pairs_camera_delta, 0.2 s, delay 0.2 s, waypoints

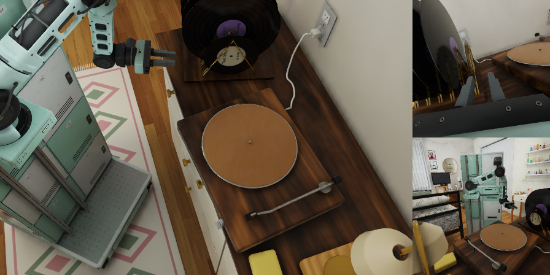R -117 -268 1225, 99 5 12, 2 86 -50, 28. Camera 1090, 2 -49 -87

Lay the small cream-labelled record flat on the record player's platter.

position x=-6 y=-15 z=+30 rotation rx=+0.7 ry=-0.8 rz=-3.0
